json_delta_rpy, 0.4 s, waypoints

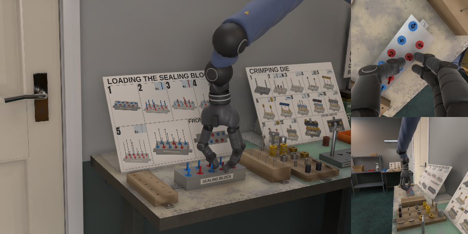R 708 -64 62, -7 -7 -100, -99 -10 7, 14, tips 0 -20 176, 15 17 178, -15 16 178. Base. Camera 167 1181 559, 47 -84 -26, -87 -50 3

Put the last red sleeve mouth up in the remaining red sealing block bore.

{"arm": {"position": {"x": -2.6, "y": -6.9, "z": 35.9}, "rotation": {"roll": 0.0, "pitch": 0.1, "yaw": -4.0}, "thumb": {"thumb_x": 0.0, "thumb_y": 0.8, "thumb_z": 0.6}, "index": {"index_x": 0.0, "index_y": 0.6, "index_z": -0.1}, "middle": {"middle_x": 0.0, "middle_y": 0.2, "middle_z": 0.3}}, "base": {"forward": 0.1, "left": 0.0, "turn_left": 0.0}}
